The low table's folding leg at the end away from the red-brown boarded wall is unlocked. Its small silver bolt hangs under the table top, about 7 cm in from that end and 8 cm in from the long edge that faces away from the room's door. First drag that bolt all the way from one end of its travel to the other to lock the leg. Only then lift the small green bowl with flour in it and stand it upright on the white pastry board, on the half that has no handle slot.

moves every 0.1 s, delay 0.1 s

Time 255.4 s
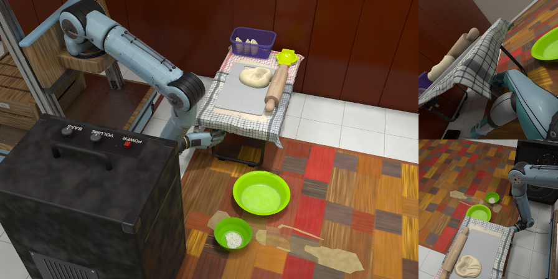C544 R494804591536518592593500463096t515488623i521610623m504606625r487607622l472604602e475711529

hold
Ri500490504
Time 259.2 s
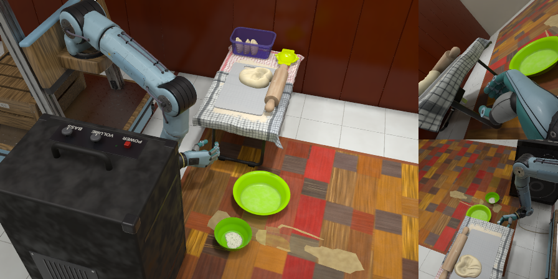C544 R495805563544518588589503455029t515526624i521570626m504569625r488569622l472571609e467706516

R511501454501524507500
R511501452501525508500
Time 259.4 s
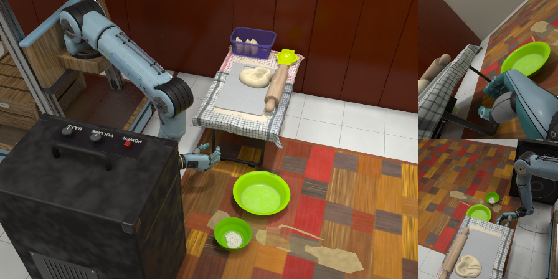C544 R497805556554519582583507444029t515525624i521569626m504569625r488569622l472571609e465705512

R511500452501526508500
R511500452501526508500
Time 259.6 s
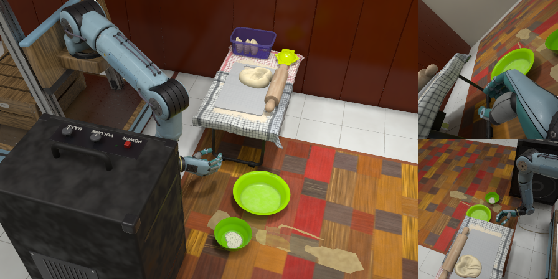C544 R500805548563521574574511434029t515525624i521569626m504569625r488569622l472571609e462703509

R511501453501526508500e488488486
R509501454501526508500
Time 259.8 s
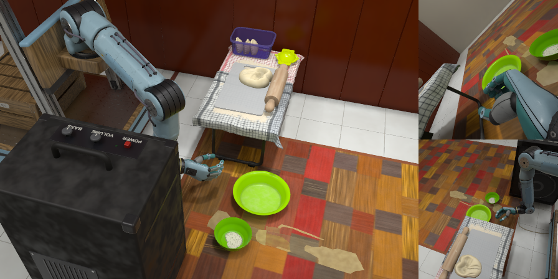C544 R501806542570523567566513426029t515525624i521569626m504569625r488569622l472571609e461702507

R508501455501526508500
R506501455501526508500
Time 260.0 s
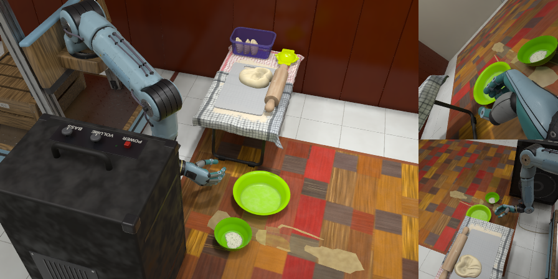C544 R503806534578526557555517418029t515525624i521569626m504569625r488569622l472571609e459700505

R505501456501525508500
R502502456501525508500
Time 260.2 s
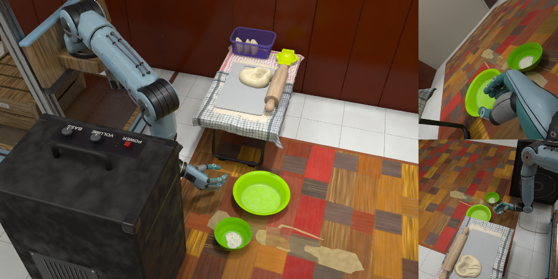C544 R505807524585530543539520410029t515525624i521569626m504569625r488569622l472571609e456698502

R500502458501525508500
R498503458501526508500
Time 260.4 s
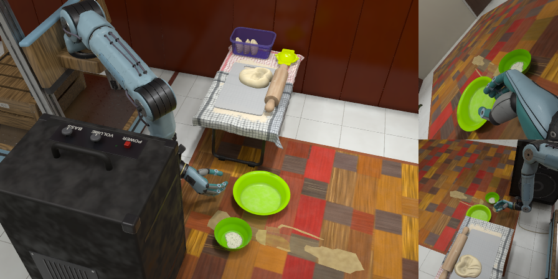C544 R506807517589533531525522406029t515525624i521569626m504569625r488569622l472571609e454696501

R497503459501526508500
R495503459501526508500
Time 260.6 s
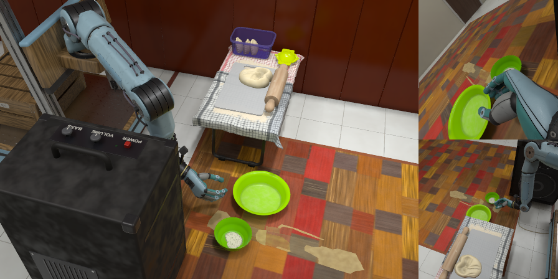C544 R505808510591537519511523403029t515525624i521569626m504569625r488569622l472571609e453695499

R493503460501526508500e497493496
R491504460501526508500e498493497
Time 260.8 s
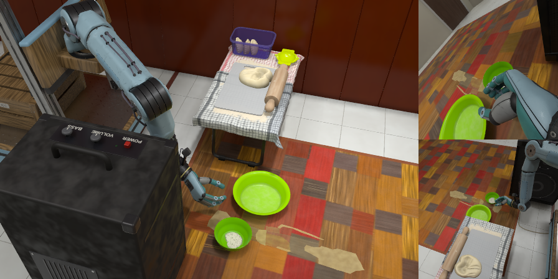C544 R505809503591541506496524403029t515525624i521569626m504569625r488569622l472571609e452694498

R490504461502526508500
R489505461502526508500
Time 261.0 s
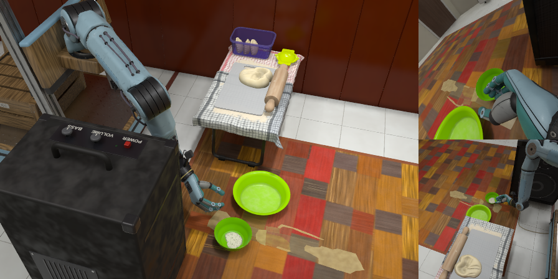C544 R503810496589545494482524405029t515525624i521569626m504569625r488569622l472571609e452693498

R489505462502526508500
R489505462501525508500
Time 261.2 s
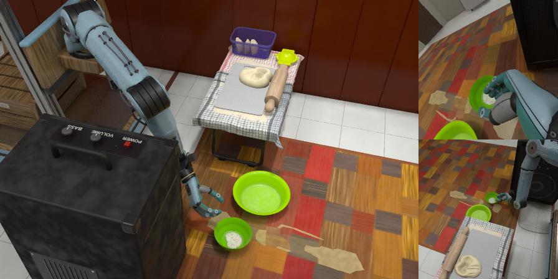C544 R501811490586549482468524409029t515525624i521569626m504569625r488569622l472571609e451693497

R490504463501524508500
R491504467501522508500
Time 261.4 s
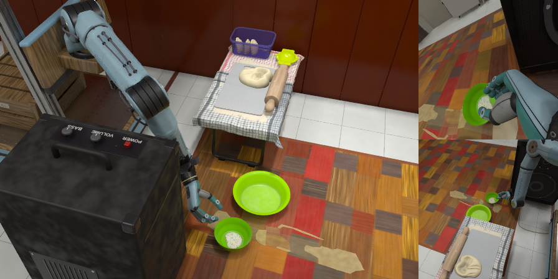C544 R499812483580552471454523414029t515525624i521569626m504569625r488569622l472571609e451693497

R492503471501519507500
R494502477501516505500
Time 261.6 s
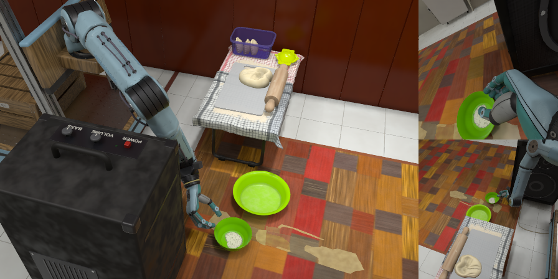C544 R498813477574556462444521420029t515525624i521569626m504569625r488569622l472571609e451693497

R495501482501512504500
R497500489500508502500
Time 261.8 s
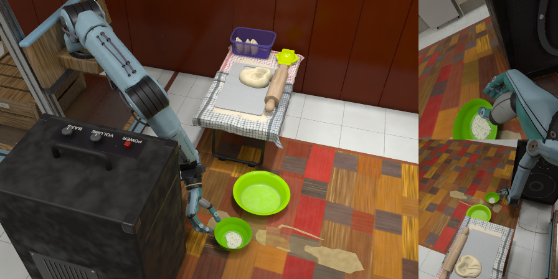C544 R497814473569558457436520426029t515525624i521569626m504569625r488569622l472571609e451693497

hold
hold
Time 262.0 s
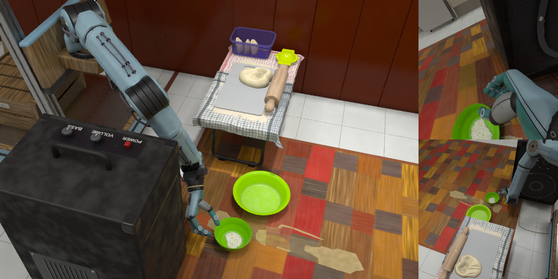C544 R496814471566559454433520428029t515525624i521569626m504569625r488569622l472571609e451693497

hold
hold
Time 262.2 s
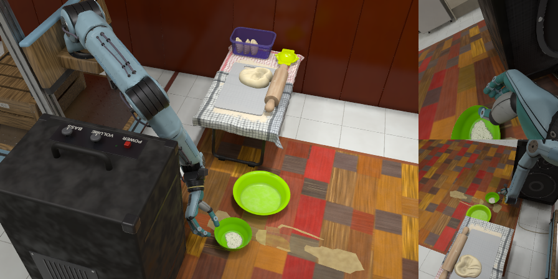C544 R496814471566559453432519429029t515525624i521569626m504569625r488569622l472571609e451693497

R505506498
R510513495
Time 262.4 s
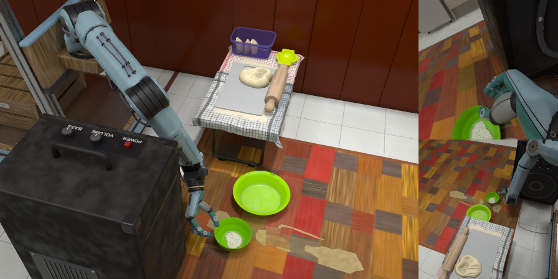C544 R496814471566559453432519429029t515525624i521569626m504569625r488569622l472571609e451693498

R515523492
R518528491
